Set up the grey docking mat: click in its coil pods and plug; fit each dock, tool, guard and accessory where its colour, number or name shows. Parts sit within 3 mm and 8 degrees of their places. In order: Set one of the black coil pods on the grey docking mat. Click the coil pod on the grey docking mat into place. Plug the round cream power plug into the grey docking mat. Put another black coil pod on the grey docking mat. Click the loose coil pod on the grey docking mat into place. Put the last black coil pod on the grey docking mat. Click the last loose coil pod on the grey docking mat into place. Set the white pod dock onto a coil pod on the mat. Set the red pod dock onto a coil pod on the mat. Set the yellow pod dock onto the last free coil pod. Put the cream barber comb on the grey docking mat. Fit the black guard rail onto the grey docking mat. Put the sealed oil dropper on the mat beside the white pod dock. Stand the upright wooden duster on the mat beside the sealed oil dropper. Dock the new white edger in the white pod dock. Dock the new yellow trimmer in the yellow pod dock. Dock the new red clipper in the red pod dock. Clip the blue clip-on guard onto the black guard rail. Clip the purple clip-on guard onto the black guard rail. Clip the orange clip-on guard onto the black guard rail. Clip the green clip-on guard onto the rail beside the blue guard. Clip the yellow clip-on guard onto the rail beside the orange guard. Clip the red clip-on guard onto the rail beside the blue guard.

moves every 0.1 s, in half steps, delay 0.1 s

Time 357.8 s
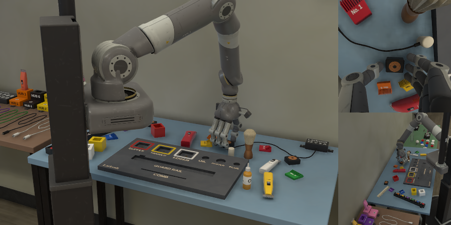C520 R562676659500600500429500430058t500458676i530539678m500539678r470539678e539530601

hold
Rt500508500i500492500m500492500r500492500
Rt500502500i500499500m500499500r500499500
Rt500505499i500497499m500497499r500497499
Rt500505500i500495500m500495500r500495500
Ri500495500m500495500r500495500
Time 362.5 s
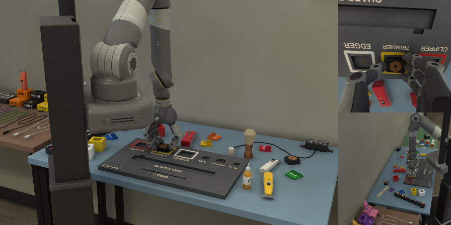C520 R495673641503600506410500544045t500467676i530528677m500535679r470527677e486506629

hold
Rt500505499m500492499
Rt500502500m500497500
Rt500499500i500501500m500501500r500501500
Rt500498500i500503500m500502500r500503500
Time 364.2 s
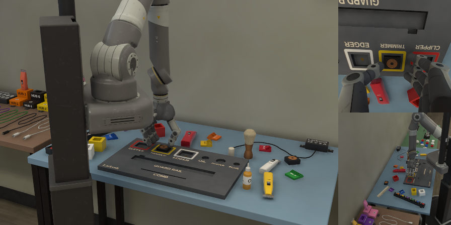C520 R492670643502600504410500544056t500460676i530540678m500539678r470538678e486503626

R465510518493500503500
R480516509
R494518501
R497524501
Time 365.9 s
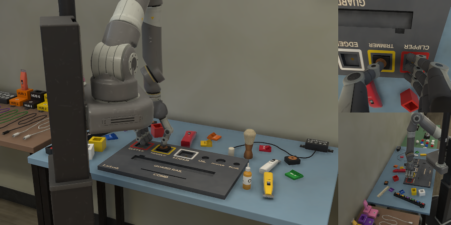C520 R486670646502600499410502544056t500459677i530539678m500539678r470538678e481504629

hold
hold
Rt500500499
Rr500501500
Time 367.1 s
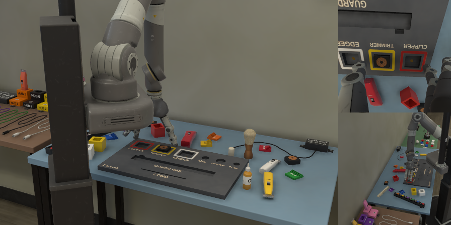C520 R486668646500600500410500544152t500410677i530622660m500589679r470622659e484502627

R503498499t500502499m500497499
R507490500500502500500t500511500m500489500
R514484497500504500500t500511500m500489500
R526486495500506500500t500510499m500489499
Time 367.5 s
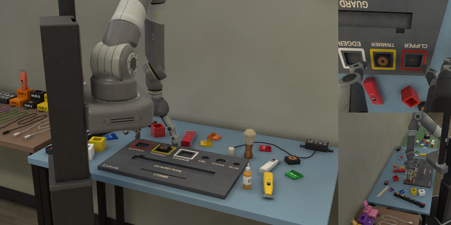C520 R487667646500600500411500545143t500415677i530624658m500582679r470619662e484502625

R539492494500508500500t500508499m500490499
R544494494500508500500t500507500m500489500
R544496494500510500500t500506500m500488500
R544498494500510500500t500507500m500488500e527502486
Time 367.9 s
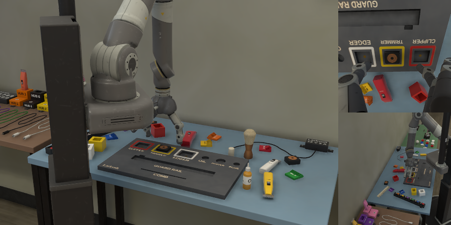C520 R495665645500600500413500550120t500425676i530624658m500568678r470619662e490500621

R544498494500508500500t500507500m500488500e525502487
R544498494500508500500t500508499m500488500
R542500493500510500500t500508499m500488500
R542500493500510500500t500509500m500488500
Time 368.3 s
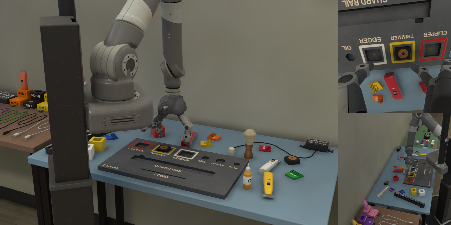C520 R505665644500600500417500556097t500433676i530624658m500553678r470619662e496500618

R545500492500510500500t500509500m500488500
R545500492500510500500t500510500m500488500
R544500494500508500500t500510500m500488500
R542500493500508500500t500510500m500488500
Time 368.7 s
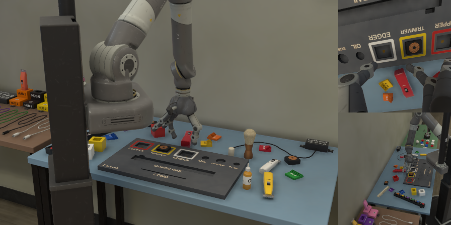C520 R515665642500600500422500562072t500443676i530624658m500539678r470619662e503501614

R542498493500510500500t500512500m500494500
R544498494500510500500t500512500m500495500
R544500494501510498500t500512500m500496500
R544500494501510498500t500512500
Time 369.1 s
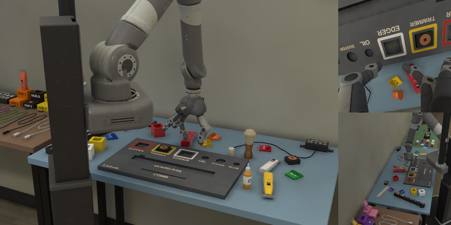C520 R525664641500600500426500568050t500456676i530624658m500530678r470619662e509502610

R543498491500508500500t500512500
R545498492500508500500t500502499m500496499
R544500494500510500500t500503499i500498501m500492498r500503498
R542500493498510499500t500501500i500501499m500499500r500505495
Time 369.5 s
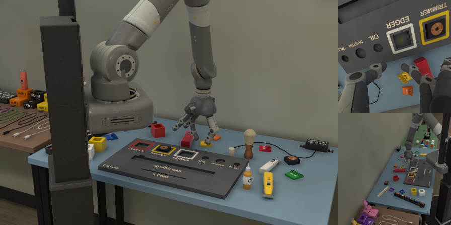C520 R535664639500600500431500573036t500466676i530623658m500525678r470619662e514504607

R542500493498510499500t500505500i500501499m500498500r500504496
R544500494500510500500t500502500i500505496m500505501r500504497
R544500494500508500500m500501500
R545500492500508500500t500502501m500503501
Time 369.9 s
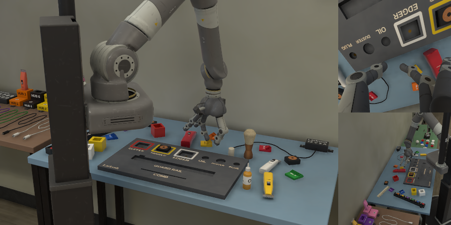C520 R544664638500600500437500578033t500469676i530623659m500525677r470624657e518506604

R544498494501510498500t500502500
R542498493501510498500
R542500493500510500500t500501500m500501500
R544502494500510500500
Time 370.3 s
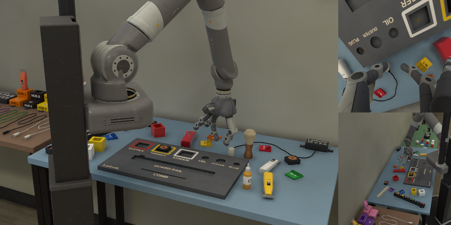C520 R554664636500600500443500582033t500470676i530625657m500526678r470625657e522508601

R541504495500508500500
R534506495500506500500
R524510496500504500500
R511508497
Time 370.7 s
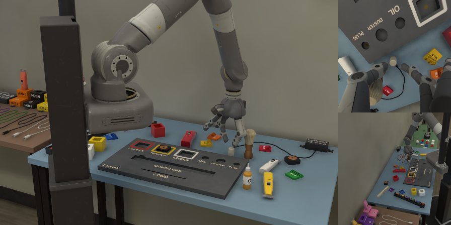C520 R562665635500600500448500585033t500470676i530625657m500527678r470625657e526511599

R504502500501502498500
hold
hold
R500514500
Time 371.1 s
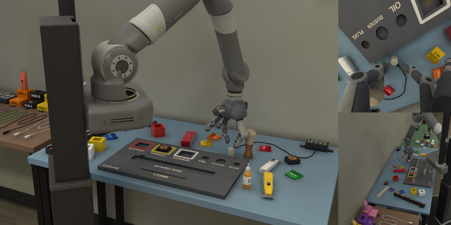C520 R563666635500600500449500586033t500471676i530625657m500527678r470625657e527512599

R498530499500502500500e506520520
R498536499e508524521
R500530500e509522512
R500518500e506514506
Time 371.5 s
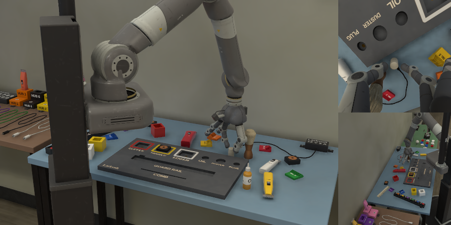C520 R563672635500600500450500586033t500471676i530625657m500527678r470625657e529516602

Re502504501
hold
hold
Rt500508500m500491500
Rt500503499i500499500m500496499
